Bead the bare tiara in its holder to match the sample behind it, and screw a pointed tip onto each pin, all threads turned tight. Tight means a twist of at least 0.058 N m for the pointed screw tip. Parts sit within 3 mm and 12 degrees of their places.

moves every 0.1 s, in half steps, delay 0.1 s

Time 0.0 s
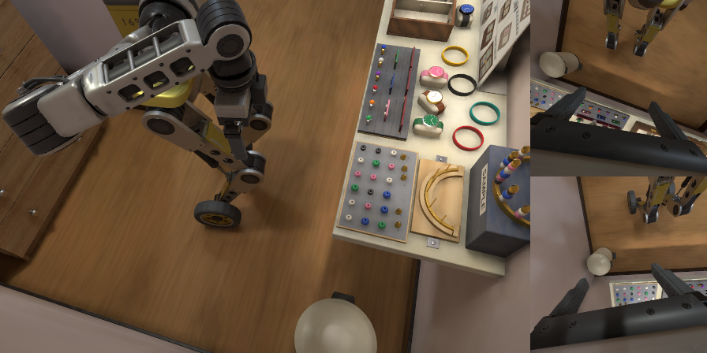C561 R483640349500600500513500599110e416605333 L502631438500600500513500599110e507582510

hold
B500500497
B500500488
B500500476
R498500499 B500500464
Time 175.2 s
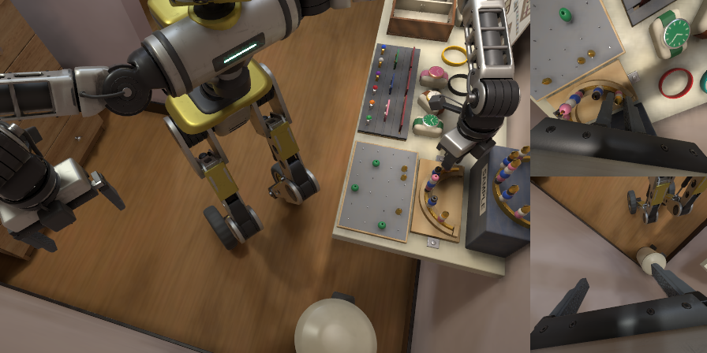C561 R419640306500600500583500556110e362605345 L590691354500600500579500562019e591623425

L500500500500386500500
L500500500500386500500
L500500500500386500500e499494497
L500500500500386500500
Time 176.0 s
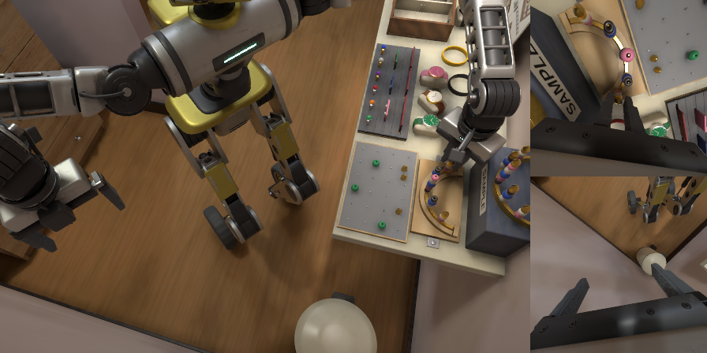C561 R419640306500600500583500556110e362605345 L590691354500600500431500572019e591621424

L500500500500456500500
hold
hold
L500500500500500500481
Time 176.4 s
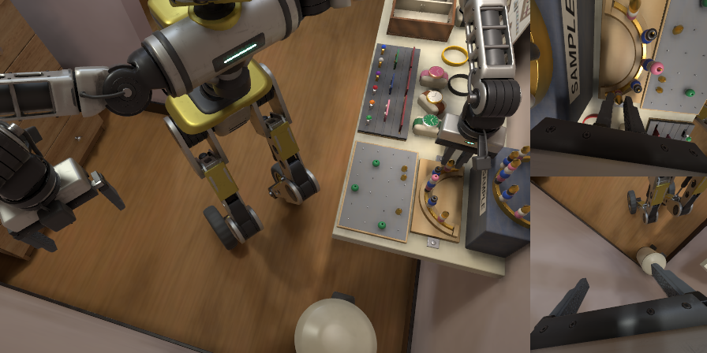C561 R419640306500600500583500556110e362606345 L590691354500600500408500539019e591620424

hold
hold
hold
L500500500500526500500
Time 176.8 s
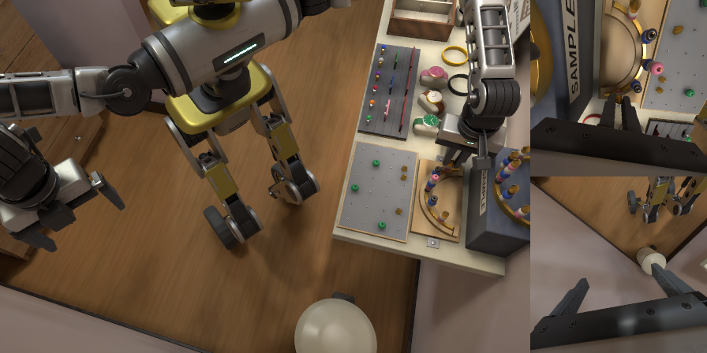C561 R419640306500600500583500556110e362606345 L590691354500600500408500539012e591620424

L500500500500570500500
L500500500500602500500e500498500
L500500500500612500500
L500500500500614500500
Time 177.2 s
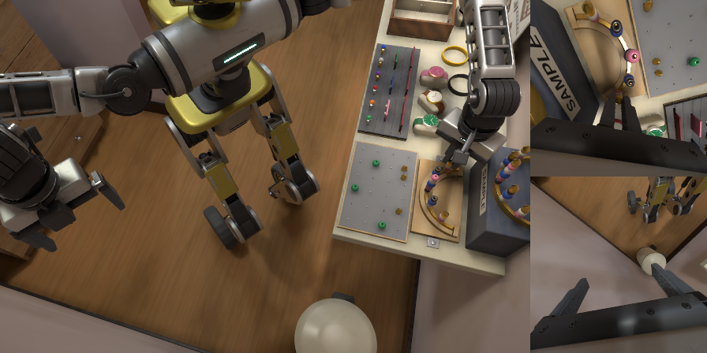C561 R419640306500600500583500556110e362605345 L590691354500600500440500580012e591621424

L500500500500614500500
L500500500500614500500
L500500500500616500500e500502500
L500500500500616500500
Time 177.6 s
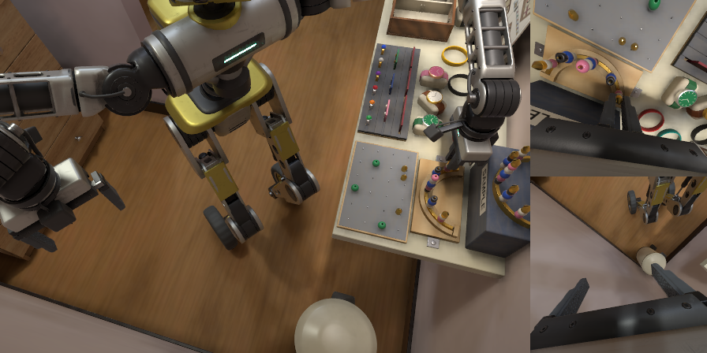C561 R419640305500600500583500556110e362605345 L590691354500600500519500598012e591622425

L499500502500616500500
L499500502500616500500
L500500500500614500500e501504498
L500500500500590500500
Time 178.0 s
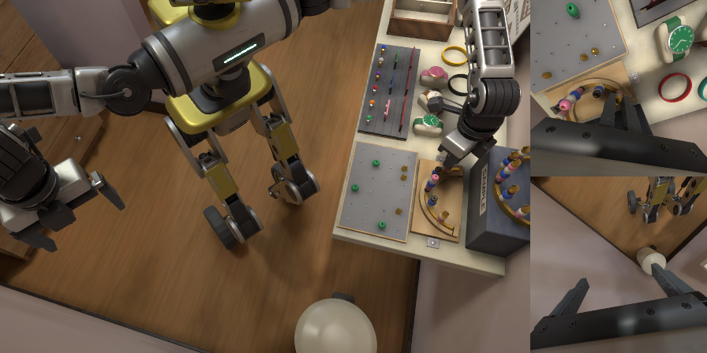C561 R419640306500600500583500556110e362606345 L590691354500600500586500551012e591623425

L500500500500546500500
hold
hold
L500500500500502500510
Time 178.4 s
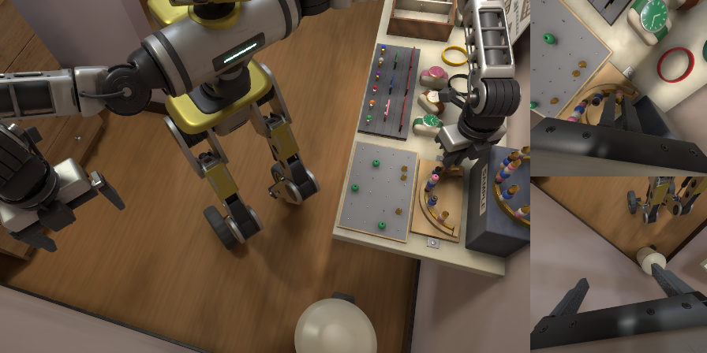C561 R419640306500600500583500556110e362605345 L590691354500600500597500524012e591624425

L500500500500502500508
hold
hold
L500498500
L500486500
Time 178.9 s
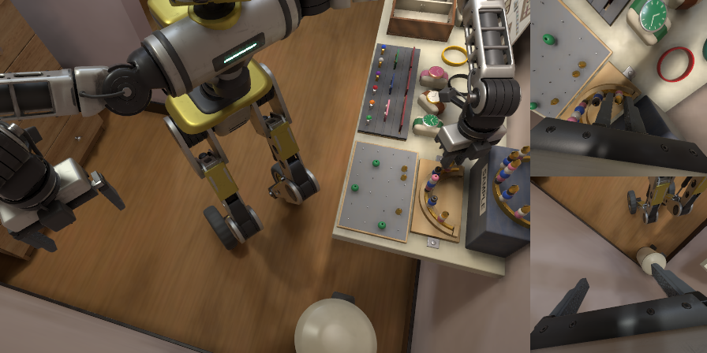C561 R419640306500600500583500556110e362605345 L590691354500600500597500523020e591624425

L498470499500498500500
L493444495500490500500
L487426490500484500500
L476426479500480500500e491462481
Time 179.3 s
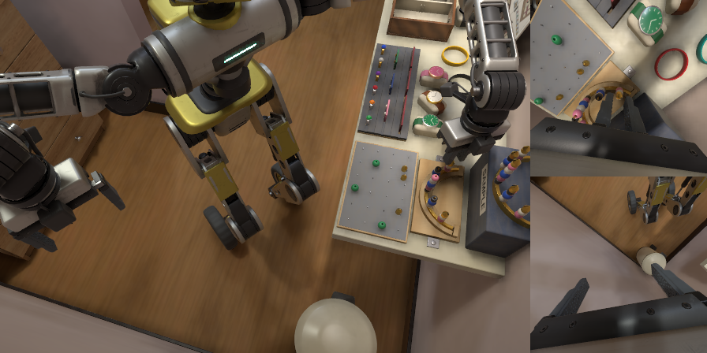C561 R419640306500600500583500556110e362605345 L590685354500600500597500526020e591621426

L463442469501478498500
L450468460503476499500
L437494452502474501500
L432526446499470502500
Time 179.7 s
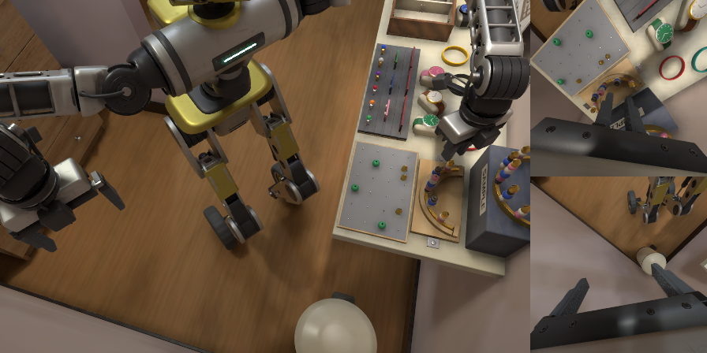C561 R419640306500600500583500556110e362605345 L582672348500600500591500541020e589615419

L428550444497466501500
L433570448500466500500
L443578455500468500500e479520437
L459578468500474500500
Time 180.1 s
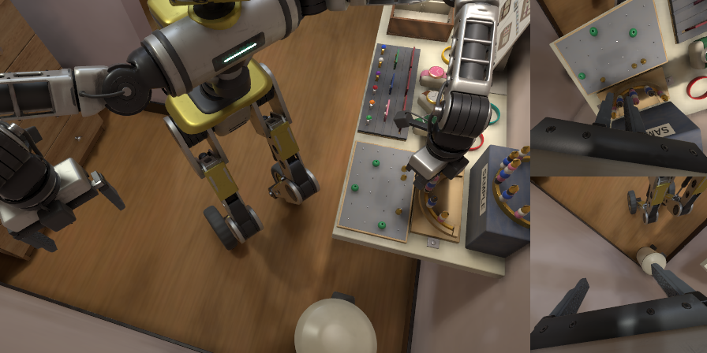C561 R419640306500600500583500556110e362605345 L566684335500600501577500563020e584618402

L472570478498482499500
L485552489497490501500
L495532496
L500514500
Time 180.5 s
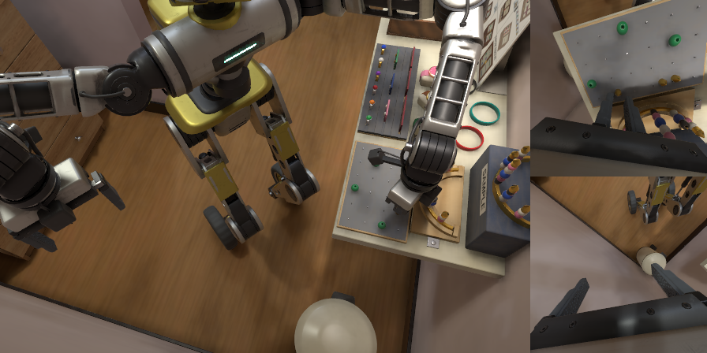C561 R419640305500600500583500556110e362605345 L560696331500600500570500572020e582622397

hold
hold
hold
hold
L500510500
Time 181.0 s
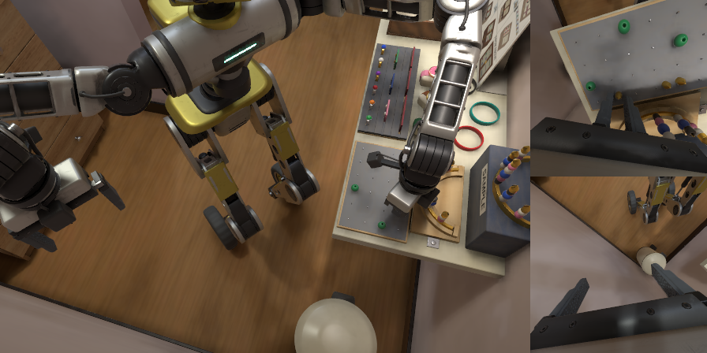C561 R419640306500600500583500556110e362605345 L560698331500600500570501572020e582623397

L500520500
L500524500
L501518498
L500510500
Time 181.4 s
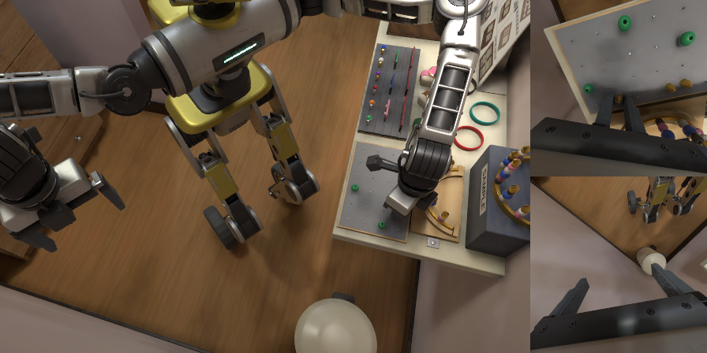C561 R419640306500600500583500556110e362605345 L560702331500600500569501572020e582625397

L500504500
hold
L502500501501500498489
hold
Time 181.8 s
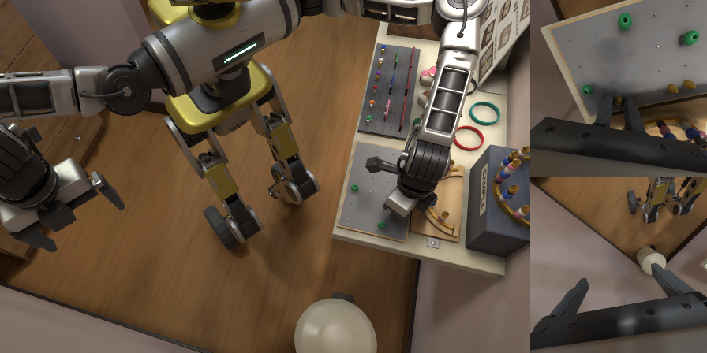C561 R419640306500600500583500556110e362605345 L561702331500600500570500572017e582626397

hold
hold
L498500499500500500496
hold
L500500500
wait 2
L500486500500482500500
L500470500499460502500
